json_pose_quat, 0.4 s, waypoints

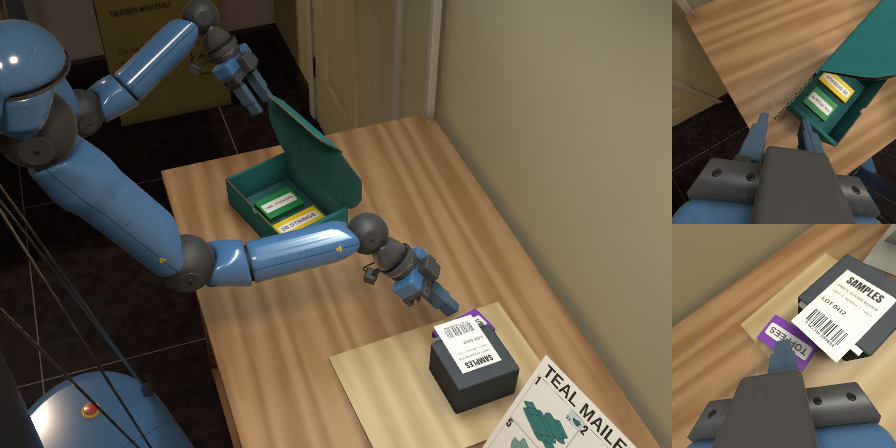R 641 -509 76, 46 -53 -71, -75 -66 0, 0. L 633 116 189, 29 -46 -84, -85 -53 0, 44. Base. Camera -157 -1283 1331, 42 59 -69, 81 -59 -2
{"right": {"position": [0.641, -0.509, 0.076], "rotation": [0.158, 0.842, -0.383, 0.346], "gripper": 0.000}, "left": {"position": [0.633, 0.116, 0.189], "rotation": [0.137, 0.839, -0.464, 0.249], "gripper": 0.044}, "base": [0.000, 0.000, 0.000]}

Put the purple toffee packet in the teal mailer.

{"right": {"position": [0.646, -0.517, 0.068], "rotation": [0.161, 0.837, -0.390, 0.348]}, "left": {"rotation": [0.136, 0.839, -0.463, 0.250]}}
